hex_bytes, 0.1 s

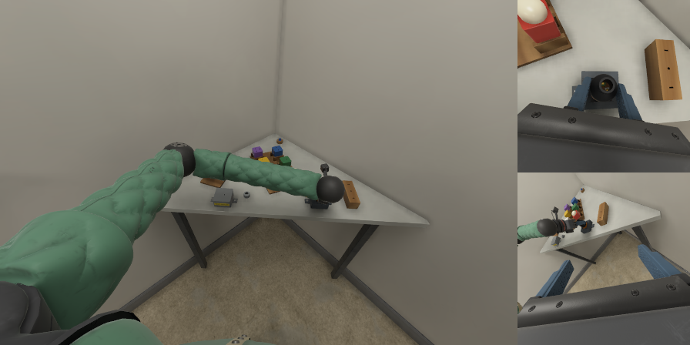R 607 420 162, -42 51 75, 88 44 19, 110. L 261 612 528, 19 78 60, 96 0 -29, 43. Base. Camera 1527, 0 68 73, 100 0 0

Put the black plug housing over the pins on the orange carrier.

80080080080080080000080080080080080080079A800800800
